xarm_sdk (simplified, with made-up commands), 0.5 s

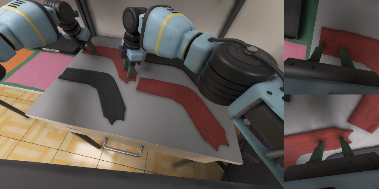R 611 104 135, -12 23 -97, -89 -46 0, 45. L 760 337 136, 33 -4 -94, -12 -99 0, 45. Base. Head 5 55. Camera 230 6 505, 57 5 -82, 9 -100 0
right.set_servo_cartesian([610.7, 104.1, 135.1, -179.9, 14.8, -62.5])
right.set_gripper_position(347)
left.set_servo_cartesian([760.5, 336.6, 135.7, 179.8, -19.7, -6.9])
left.set_gripper_position(347)
base.move(0.0, 0.0, 0.0)
head.move(4.9, 54.9)

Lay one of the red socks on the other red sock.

right.set_servo_cartesian([610.2, 104.9, 131.2, -179.9, 14.8, -62.5])
right.set_gripper_position(211)
left.set_servo_cartesian([761.3, 336.4, 131.7, 179.8, -19.5, -6.9])
left.set_gripper_position(211)
head.move(4.7, 54.9)
